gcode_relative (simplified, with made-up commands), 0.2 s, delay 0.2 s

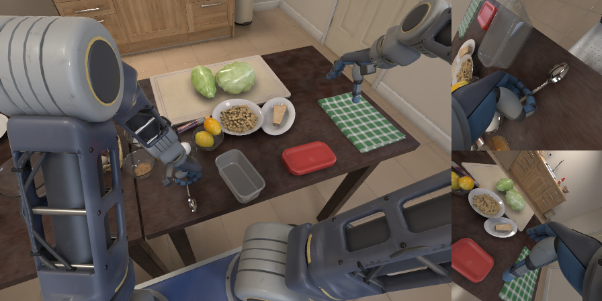R 506 -467 1055, 0 0 -100, 100 0 0, 81, tips 13 -10 103, 18 89 104, 3 90 105, -11 90 102. L 527 -40 797, -3 34 -94, -8 94 34, 0, tips 15 -30 91, 16 -44 92, 5 -37 61, -8 -34 54. Camera 133 -26 1436, 58 -21 -79, -34 -94 0

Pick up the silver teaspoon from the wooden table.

T1 G91 G1 X-0.1 Y-0.1 Z0.0
T2 G91 G1 X-0.4 Y0.4 Z-4.6 A2.0 B-0.1 C-0.5 S0.5
